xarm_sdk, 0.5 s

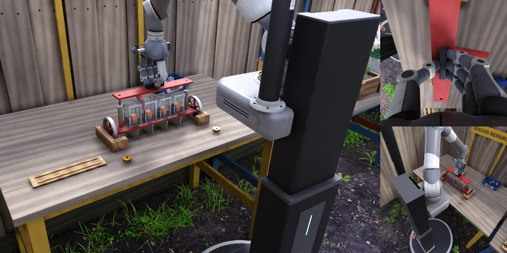R 541 181 219, 2 2 -100, 100 8 2, 9, tips 0 -19 174, 30 14 177, 0 14 177, -30 14 177. Base. Camera -634 756 719, 74 -48 -47, -52 -85 4
arm.set_servo_cartesian([540.7, 181.4, 218.7, 178.7, -0.8, 94.8])
arm.set_gripper_position(53)
arm.move_thumb(0.0, -19.1, 174.4)
arm.move_index(30.3, 13.5, 177.4)
arm.move_middle(0.0, 13.7, 177.4)
arm.move_ring(-30.3, 14.0, 177.1)
base.move(0.0, 0.0, 0.0)

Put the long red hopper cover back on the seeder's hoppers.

arm.set_servo_cartesian([540.1, 179.9, 208.9, 177.5, -1.0, 94.5])
arm.set_gripper_position(0)
arm.move_thumb(0.0, 10.8, 158.3)
arm.move_index(30.3, -3.0, 170.5)
arm.move_middle(0.0, -3.0, 170.6)
arm.move_ring(-30.3, -0.9, 170.1)
